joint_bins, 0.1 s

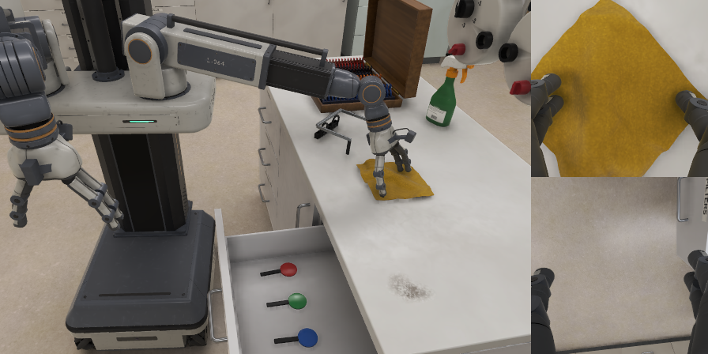R joints -28 103 205 0 -103 -62, 590 113 430, 0 0 -100, 0 100 0, 126, tips 0 -75 146, 12 74 147, -12 74 147. L joints 76 82 131 11 -59 59, 246 782 235, 25 34 -91, 75 -66 -4, 112, tips 0 65 145, 12 -64 147, -12 -65 147. Torso joints 570. Camera 1063 402 859, -80 4 -60, 4 100 1

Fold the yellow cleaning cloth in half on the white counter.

128 128 128 128 128 128 255 128 128 128 128 128 128 128 128 128 123 128 124 125 129 136 229 128 128 128 128 128 128 128 128 128 128
